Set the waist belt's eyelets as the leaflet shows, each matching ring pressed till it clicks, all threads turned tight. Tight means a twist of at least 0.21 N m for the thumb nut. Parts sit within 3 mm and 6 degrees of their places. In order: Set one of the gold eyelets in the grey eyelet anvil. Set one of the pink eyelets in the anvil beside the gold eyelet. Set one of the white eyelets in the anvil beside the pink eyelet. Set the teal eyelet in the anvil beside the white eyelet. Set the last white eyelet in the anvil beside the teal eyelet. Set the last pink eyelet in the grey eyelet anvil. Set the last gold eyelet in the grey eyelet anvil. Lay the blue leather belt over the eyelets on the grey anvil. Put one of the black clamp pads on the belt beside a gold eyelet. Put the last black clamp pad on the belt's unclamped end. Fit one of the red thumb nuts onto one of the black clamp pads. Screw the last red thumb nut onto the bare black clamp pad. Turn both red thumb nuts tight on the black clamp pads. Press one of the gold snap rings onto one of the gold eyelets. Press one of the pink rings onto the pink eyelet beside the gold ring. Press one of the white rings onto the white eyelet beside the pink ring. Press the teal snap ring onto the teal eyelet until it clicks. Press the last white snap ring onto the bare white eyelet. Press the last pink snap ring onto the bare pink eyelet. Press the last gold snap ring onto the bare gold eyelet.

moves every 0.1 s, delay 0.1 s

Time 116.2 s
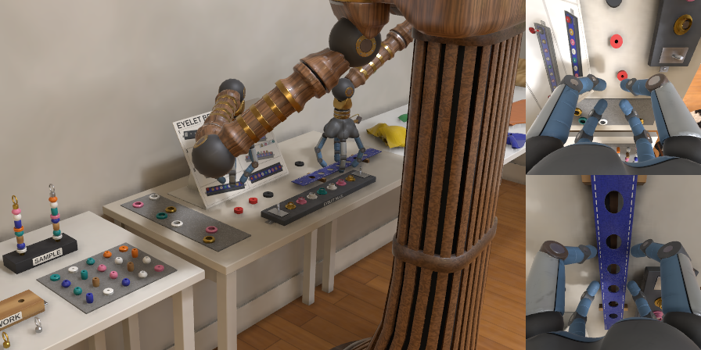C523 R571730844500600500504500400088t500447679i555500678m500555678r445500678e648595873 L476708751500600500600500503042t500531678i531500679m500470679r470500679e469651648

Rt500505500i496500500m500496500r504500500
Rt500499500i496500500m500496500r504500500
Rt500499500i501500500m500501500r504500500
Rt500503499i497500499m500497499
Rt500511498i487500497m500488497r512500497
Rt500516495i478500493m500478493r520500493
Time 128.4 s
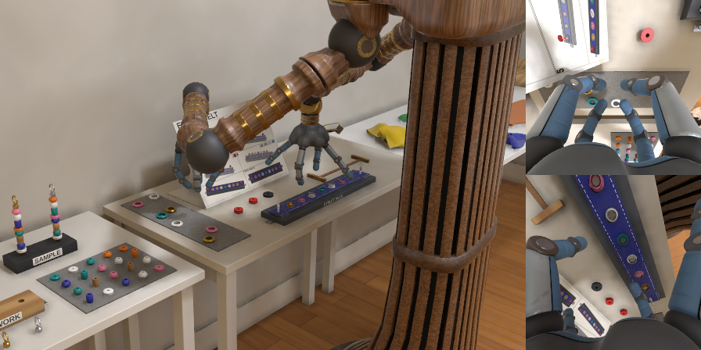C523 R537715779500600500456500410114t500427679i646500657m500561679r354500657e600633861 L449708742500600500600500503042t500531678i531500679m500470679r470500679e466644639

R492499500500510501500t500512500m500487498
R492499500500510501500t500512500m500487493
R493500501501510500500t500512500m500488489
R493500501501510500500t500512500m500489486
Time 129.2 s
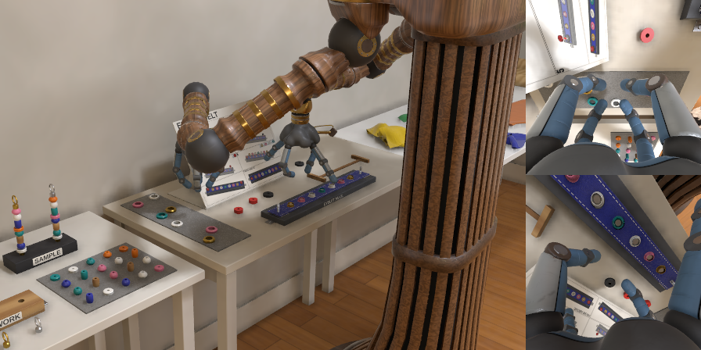C523 R530715780501600500431501428059t500456676i646500657m500535665r354500657e599639857 L449708742500600500600500503042t500531678i531500679m500470679r470500679e466644639

R493500501500510500500t500506500i495500504m500491495r504500504
R493499501500510500500t500499500i500500501m500499500r500499500
R493499500500510501500t500500496m500502501r499500500
R493500500500510501500t500502497i501500499m500499500r500500499
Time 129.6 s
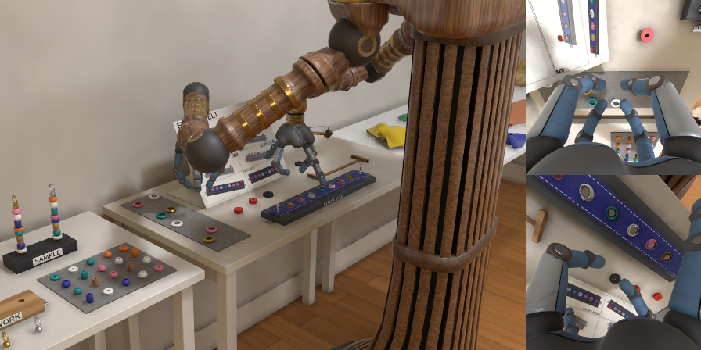C523 R525715780501600500419500441042t500467668i644500659m500529661r356500659e598642854 L449708742500600500600500503042t500531678i531500679m500470679r470500679e466644639

R493499501500510500500t500500499i501500499m500502500r499500499
R492499501500510500500t500500499
R492500500500510500500t500500498i501500499m500503501r495500496
R493500501501511501500
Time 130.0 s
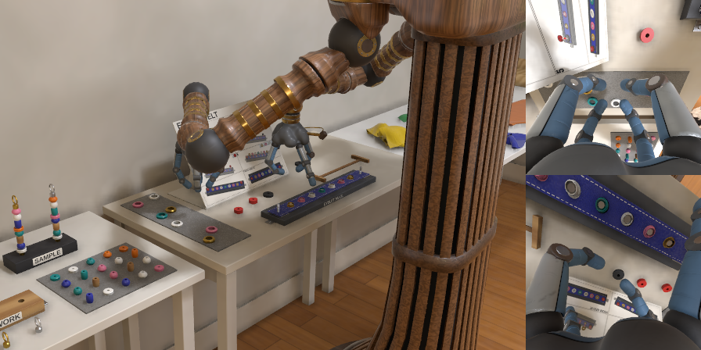C523 R522715781501600500411500455045t500467665i645500658m500531662r357500660e597645852 L449708742500600500600500503042t500531678i531500679m500470679r470500679e466644639

R493500501501511501500r498500498
R493499500500510500500
R493500500500510500500
R493501501500510501500e495503496
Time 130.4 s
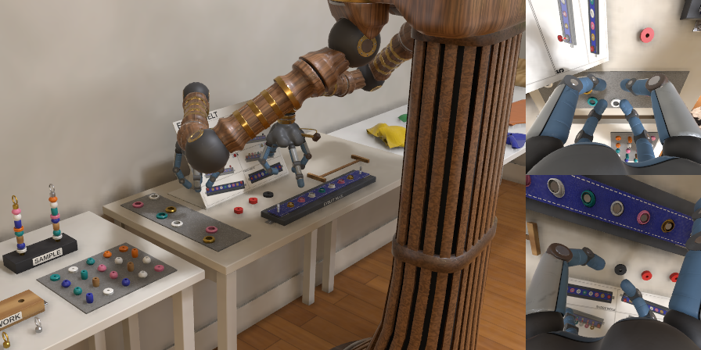C523 R518715781500600500405500470046t500467663i646500657m500533663r354500657e596648849 L449708742500600500600500503042t500531678i531500679m500470679r470500679e466644639

R493500501500510501500
R493500501500510500500 L501499500
R493501501500510500500
R493501501500510501500
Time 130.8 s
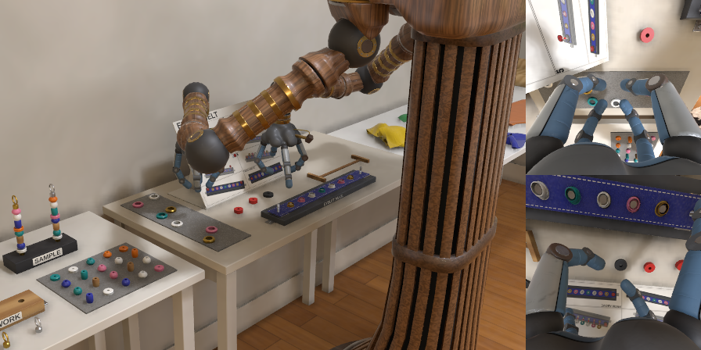C523 R514715781500600500401500486046t500467663i646500657m500533663r354500658e595650847 L449708742500600500600500503042t500531678i531500679m500470679r470500679e466644639

R493501501500510501500
R493502500500510500500
R493503500500510500500
R493503501501510501500
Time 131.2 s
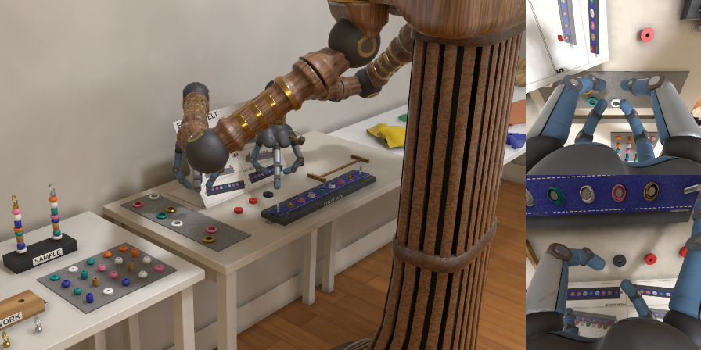C523 R510716782500600500400500502046t500467663i646500657m500533663r354500658e593653844 L449708742500600500600500503042t500531678i531500679m500470679r470500679e466644639

R494503501501510501500
R495504500500510500500
R495505501500510500500
R496506501500510501500
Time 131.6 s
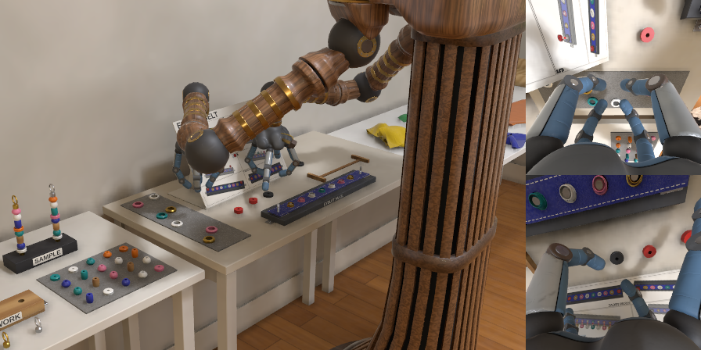C523 R507718782500600500402500518046t500467663i646500657m500533663r354500658e592656841 L449709742500600500600500503042t500531678i531500679m500470679r470500679e466644639

R498507500500509501500
R499507500500507500500
R499507500500505500500e499501498
R500508500
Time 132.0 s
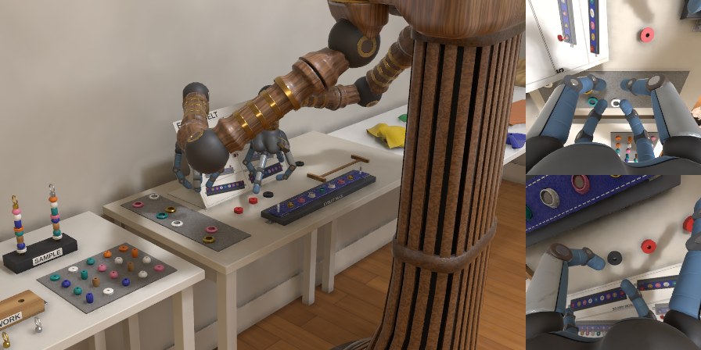C523 R505721782501600500405500531046t500467663i646500657m500533663r354500658e593660838 L449708742500600500600500503042t500531678i531500679m500470679r470500679e466644639

R501508501
R502508500
R502508500
R502508500
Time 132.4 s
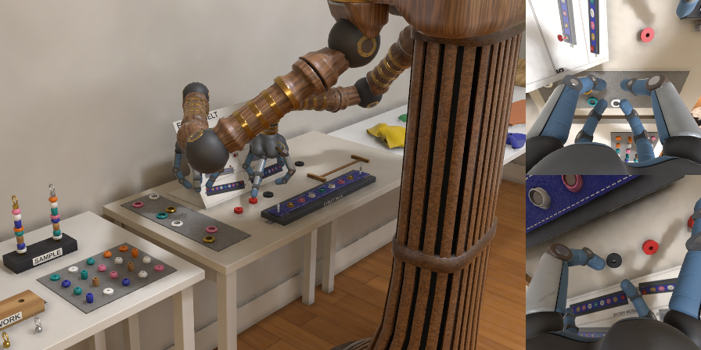C523 R505725782500600500406500533046t500467663i646500657m500533663r354500658e593660837 L449709742500600500600500503042t500531678i531500679m500470679r470500679e466644639

R501505500
hold
hold
hold
hold
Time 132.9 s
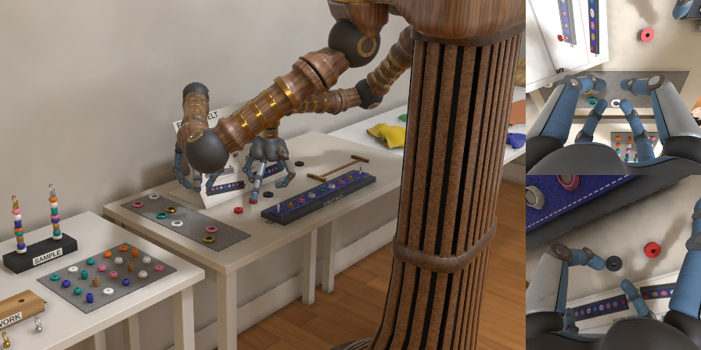C523 R505727782500600500406500533046t500467663i646500657m500533663r354500658e594661836 L449709742500600500600500503042t500531678i531500679m500470679r470500679e466644639

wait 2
R502500501
L502499501
hold
L502499501
hold
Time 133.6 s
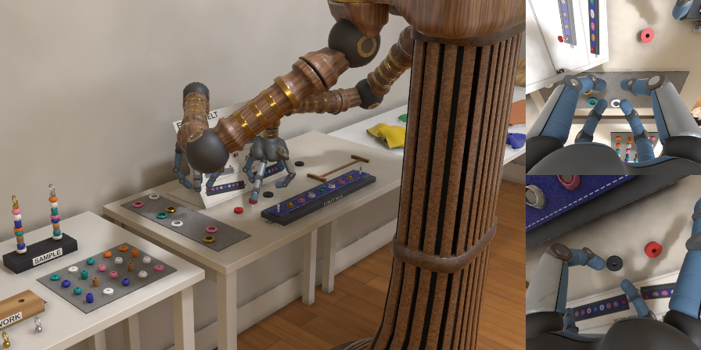C523 R505728782500600500406500533046t500467663i646500657m500533663r354500658e594661836 L449709742500600500600500503042t500531678i531500679m500470679r470500679e466644639

hold
R501504500
R500509499
R500512499
R501513499500500501500
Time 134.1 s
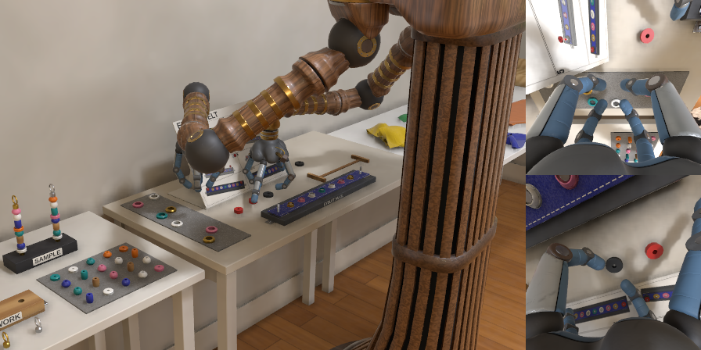C523 R505730782500600500406500533046t500467663i646500657m500533663r354500658e594662836 L449709742500600500600500503042t500531678i531500679m500470679r470500679e466644639

R502511499
R502508500t500501500m500497500
R501505501t500504500m500495500
R501503501
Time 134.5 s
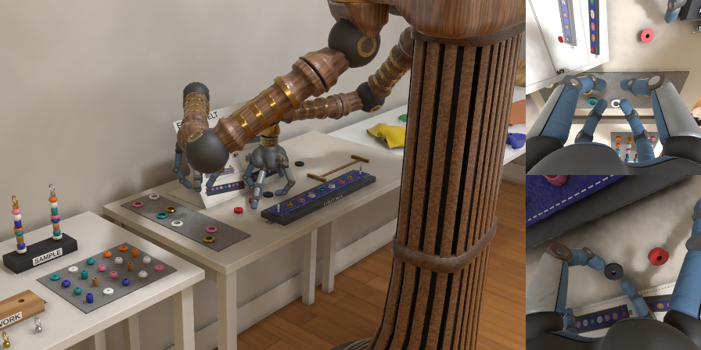C523 R505735782500600500406500533045t500468663i646500657m500533663r354500658e595663834 L449709742500600500600500503042t500531678i531500679m500470679r470500679e466644639

R501501500m500495500
Rt500505500m500495500
Rt500505500m500495500
Rt500505500m500495500
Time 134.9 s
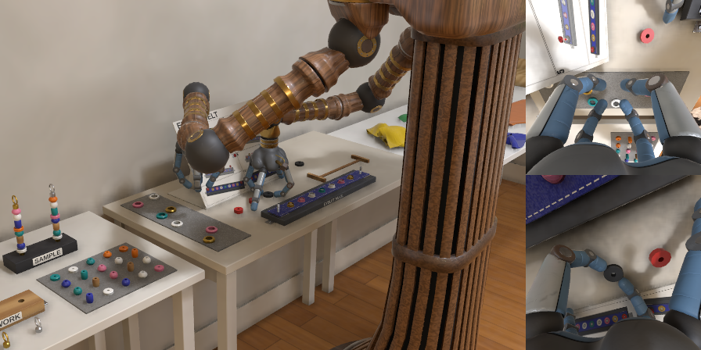C523 R505736782500600500406500533035t500472663i646500657m500526663r354500658e595664834 L449709742500600500600500503042t500531678i531500679m500470679r470500679e466644639

Rt500500499m500498499
Rt500502498i497500503m500495497r504500503
R501498500t500503497i493500506m500494495r507500506 L500499498
R501492500i492500506r508500506 L492499490
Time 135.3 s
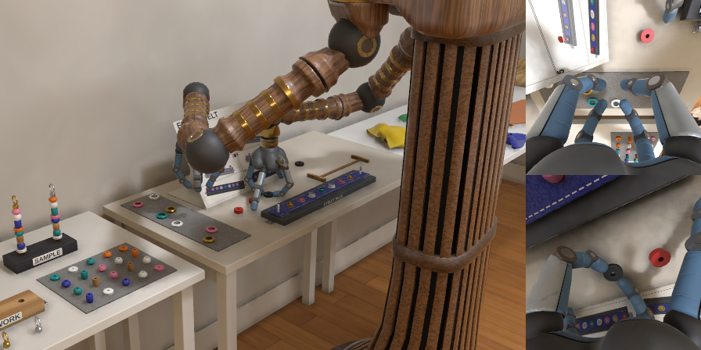C523 R505736782500600500406500533030t500474663i644500659m500524663r357500660e595664834 L449709742500600500600500503042t500531678i531500679m500470679r470500679e466644639

R502485500i492500506m500495497r508500506e495494505 L483499480
R502478498500499500500t500504498i492500506r508500506e493492507 L478499475
R502474494500497500500i492500505m499495498r508500505e491492505 L478499475
R504475482500495500500i492500505r508500505 L483499480
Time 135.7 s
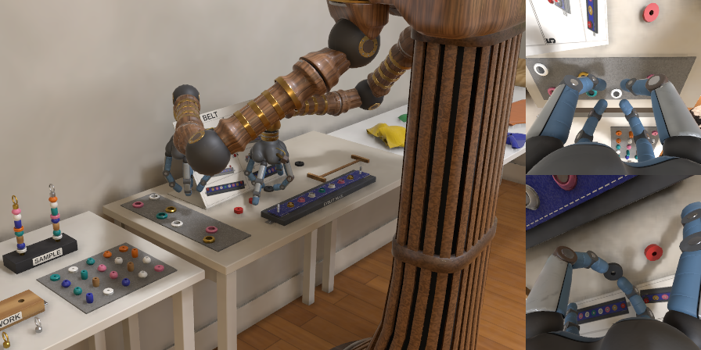C523 R505728781499600500405499532029t500475662i634500666m500524662r366500667e594662836 L441709733500600500600500503042t500531678i531500679m500470679r470500679e467643633

R506479470500492500500i492500505r508500505 L489499487
R508487461500490500500i492500504m500494496r508500505 L495499494
R509495455500489499500i492500504r509500505
R509499453500489499500i493500504r508500504e477501484
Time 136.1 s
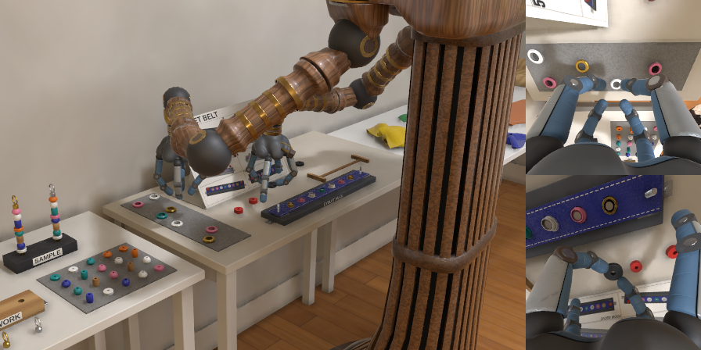C523 R507721767500600500402499519029t500475662i624500672m500524663r376500673e588660834 L436709729500600500600500503042t500531678i531500679m500470679r470500679e468641629

R509500456500490500500r506500503e479501484
R509500460500491500500i496500503r504500502e482502484 L502499500
R508500465499492500500i496500502e484502485
R506500471499493500500
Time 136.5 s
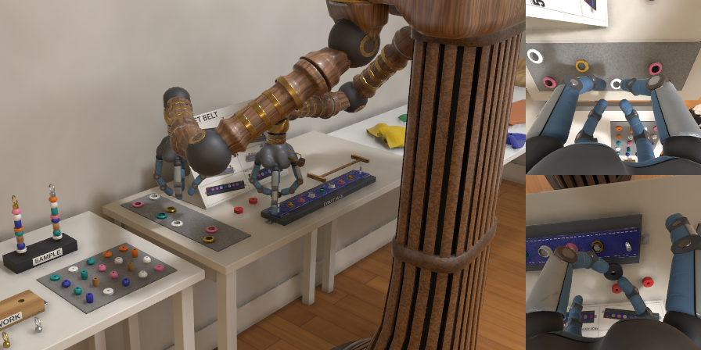C523 R510721748500600501400500504029t500475662i618500676m500524662r383500677e578661827 L437709728500600500600500503042t500531678i531500679m500470679r470500679e468641629

R505500477499495500500
R504499484499497501500
R503499490500498501500
R503500495
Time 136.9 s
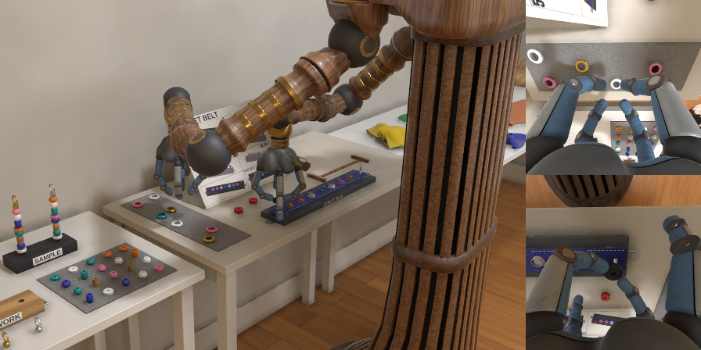C523 R512721739500600500400500498029t500475662i616500677m500524662r384500677e574662822 L437709728500600500600500503042t500531678i531500679m500470679r470500679e468641629

hold
R501499501499500500500
hold
hold
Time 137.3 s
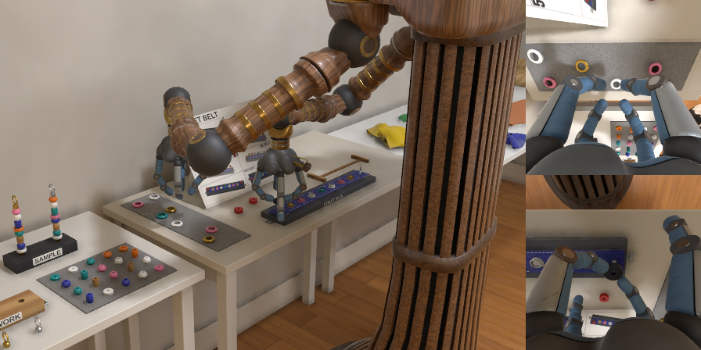C523 R512721738500600500400500497029t500475662i616500677m500524662r384500677e573662821 L437709728500600500600500503042t500531678i531500679m500470679r470500679e468641629

hold
R502501499
R501503498
R501504499
R501504500
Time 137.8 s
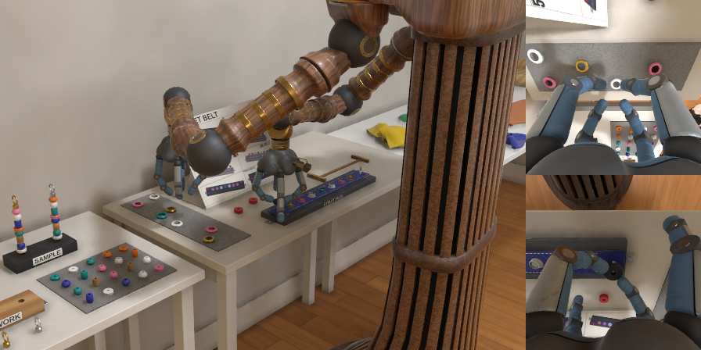C523 R512722737500600500400500496029t500475662i616500677m500524662r384500677e573663821 L437709728500600500600500503042t500531678i531500679m500470679r470500679e468641629

R502505501
R502505501
R501505500
R501504500
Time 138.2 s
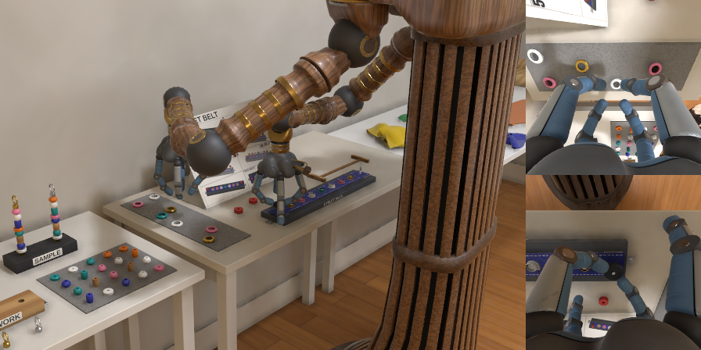C523 R512724737500600500400500497029t500475662i616500677m500524662r384500677e574663821 L437709728500600500600500503042t500531678i531500679m500470679r470500679e468641629

R501504500
R501505500
R502505500
R502504500
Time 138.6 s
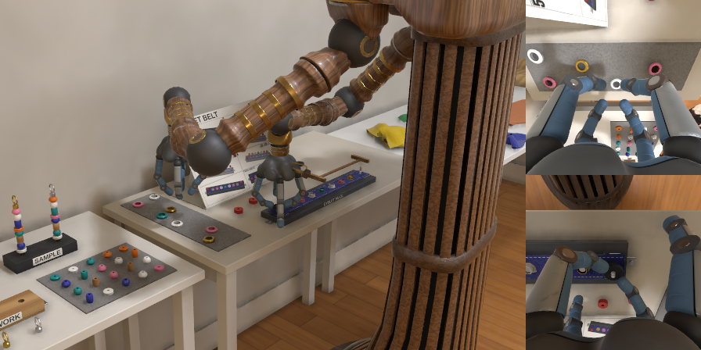C523 R512727737500600500400500496029t500475662i616500677m500524662r384500677e575664820 L437709728500600500600500503042t500531678i531500679m500470679r470500679e468641629

R501504500
R501504500
R501503500
hold
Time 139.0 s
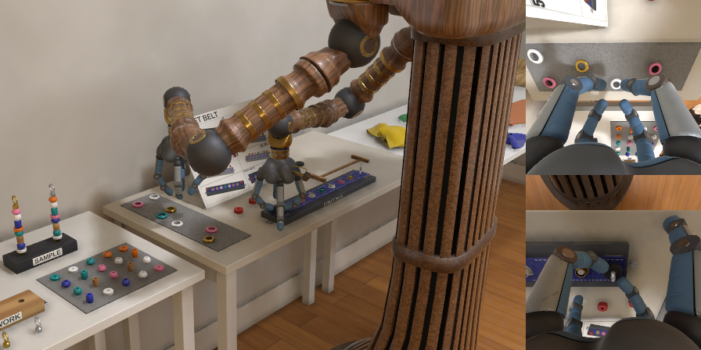C523 R512729737500600500400500496029t500475662i616500677m500524662r384500677e575665820 L437709728500600500600500503042t500531678i531500679m500470679r470500679e468641629

hold
Rt500502499m500497498
Rt500500501m500499500
Rt500499500m500501500
R502498500 L503499501
R502486501t500498500m500502500e494494503 L515501506e499501504
R503472504t500496500i509500496m500505500r492500496 L528503512
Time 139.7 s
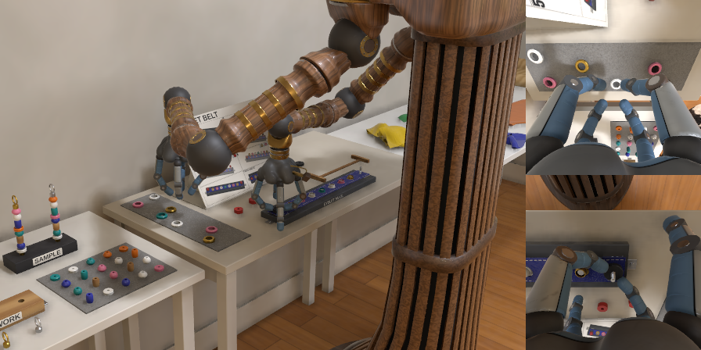C523 R512729737500600500400500496030t500474662i616500677m500524662r384500677e575665820 L437709729500600500600500503042t500531678i531500679m500470679r470500679e468641629

R511468516t500494500i518500490m500508500r483500491e501489516 L538504517
R519473529i520500488m500507501r480500488e506478533 L545505520
R525483538t500497501i516500489r484500489e517477540 L548506521
R527492543i513500491r487500490e530485537 L547506520
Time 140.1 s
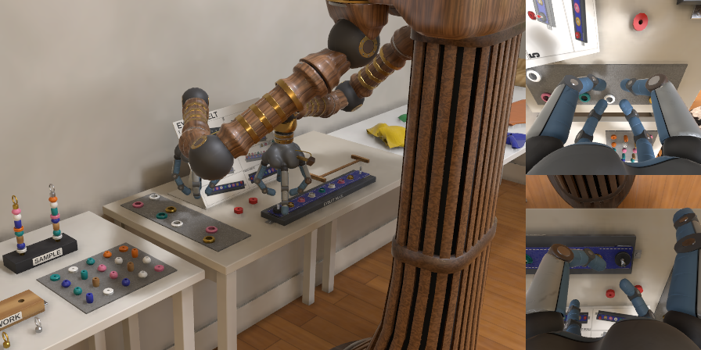C523 R515718742499600500400499496041t500470662i628500671m500530662r372500671e576659829 L449711734500600500600500503042t500531678i531500679m500470679r470500679e469646633

R528497544i509500493r491500492e538490532 L546507520
R528499543i506500495r494500495e540488531 L545509519
R528499543 L539514516
R528500544 L529518512
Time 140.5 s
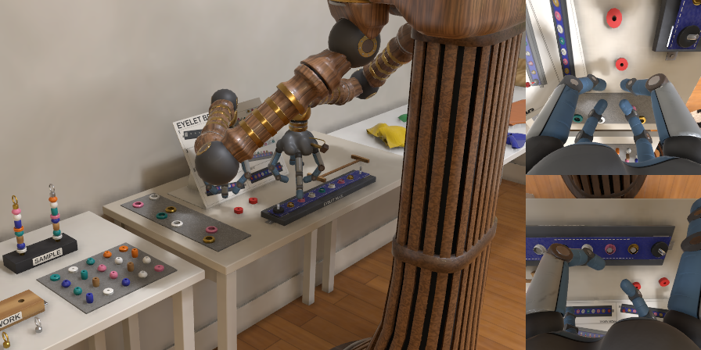C523 R528714763499600500400499496045t500468663i644500659m500533663r356500659e593653844 L472714744500600500600500503042t500531678i531500679m500470679r470500679e472653640

R527500544 L516518506
R528500543r499500500 L506515502
R527499542 L501508500
R527499543e544475519
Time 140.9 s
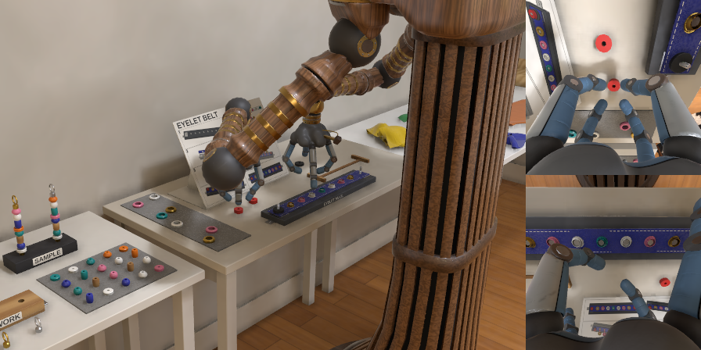C523 R540714782499600500400499496045t500468663i646500658m500533663r354500658e614646856 L480722748500600500600500503042t500531678i531500679m500470679r470500679e476658644

R527500543
R527500543
R523499544e546485504
R518499546e541486501
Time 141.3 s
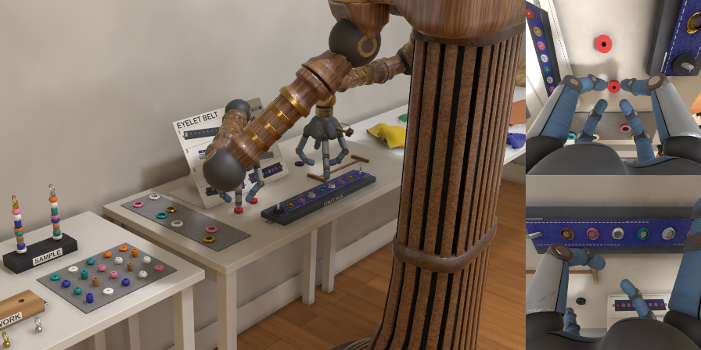C523 R552714802499600500400499496045t500468663i646500658m500533663r355500658e636635863 L480723748500600500600500503042t500531678i531500679m500470679r470500679e476658644

R509499548
R500499548 L500500499
R490500547
R481499545
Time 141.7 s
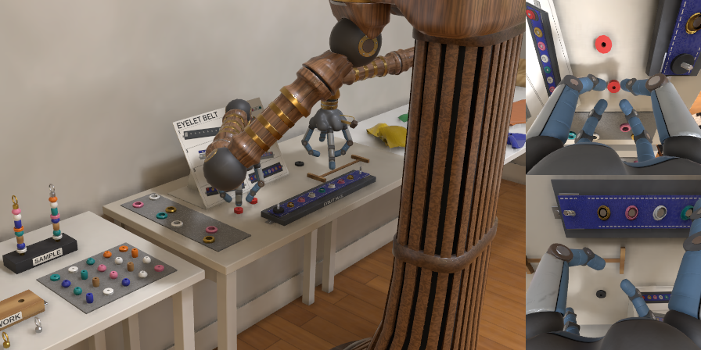C523 R556714823500600499400500496045t500468663i646500658m500533663r355500659e651627864 L480723748500600500600500503042t500531678i531500679m500470679r470500679e476658644

R474499541501501500500
R471501539
R470504538e473496506
R471509535e473497505
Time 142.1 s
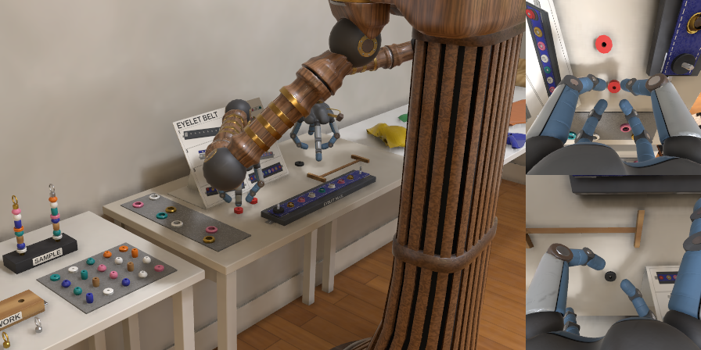C523 R546715843500600499400500497045t500468663i646500658m500533663r355500659e645624866 L480723748500600500600500503042t500531678i531500679m500470679r470500679e476658644

R478518526
R488525515
R495524506
R500517501
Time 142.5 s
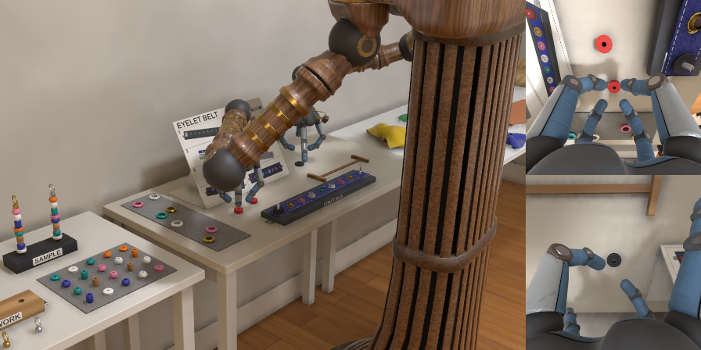C523 R536721855500600499400500497045t500468663i646500658m500533663r355500659e636626867 L480723748500600500600500503042t500531678i531500679m500470679r470500679e476658644

R501509498
hold
hold
hold
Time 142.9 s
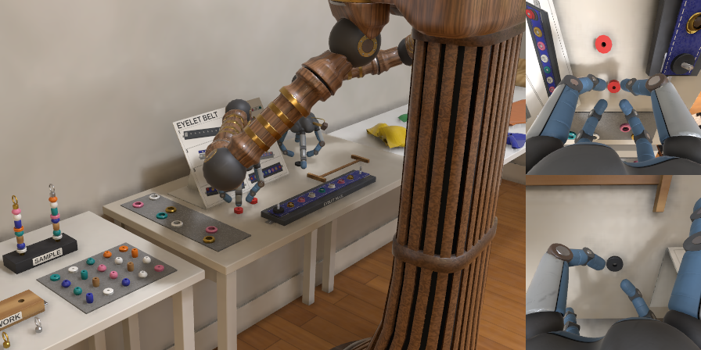C523 R535728856500600500400500497045t500468663i646500658m500533663r355500659e636629866 L480723748500600500600500503042t500531678i531500679m500470679r470500679e476658644

hold
hold
hold
R500498498 L500500498
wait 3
R500505498 L500499499
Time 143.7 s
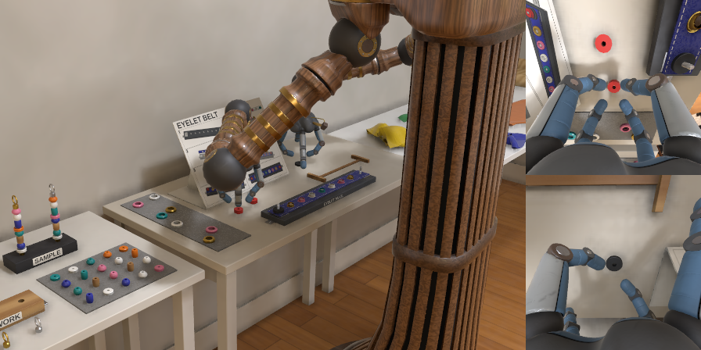C523 R535727856500600500400500497045t500468663i646500658m500533663r355500659e636628866 L480723748500600500600500503042t500531678i531500679m500470679r470500679e476658643

R499510497
R499512497
R500512498
R500510498
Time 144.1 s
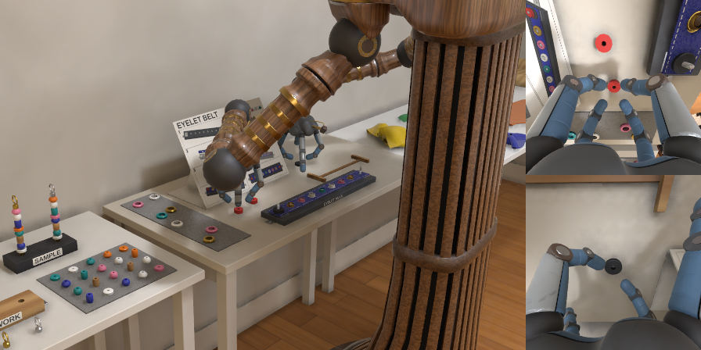C523 R535731855500600500400500497045t500468663i646500658m500533663r355500659e635631865 L480723748500600500600500503042t500531678i531500679m500470679r470500679e476658643

R501508499t500501500m500497500
R501506500t500503500m500495500
R501503499m500495500
Rt500505500m500495500
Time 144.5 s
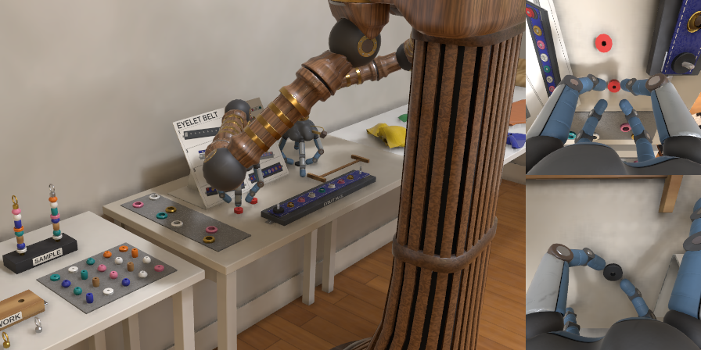C523 R535735855500600500400500497043t500468663i646500658m500531663r355500659e634633864 L480723748500600500600500503042t500531678i531500679m500470679r470500679e476658643

R500499499t500506500m500495500
Rt500506500m500495500
Rt500505500m500495500
Rt500501498i499500501m500497498
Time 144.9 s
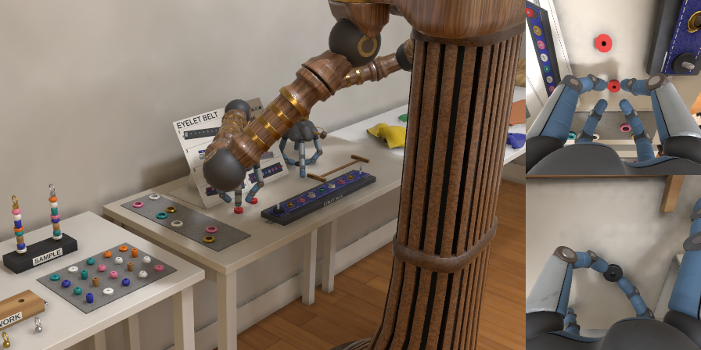C523 R535736855500600500400500497032t500474663i646500658m500526663r355500659e634633864 L480723748500600500600500503042t500531678i531500679m500470679r470500679e476658643

R501500499t500502497i494500505m500494496r503500502
R501499499i492500506r506500505
R501491499t500504498i492500506m500494497r507500506e497494503
R501483499i492500506r504500503e498489505
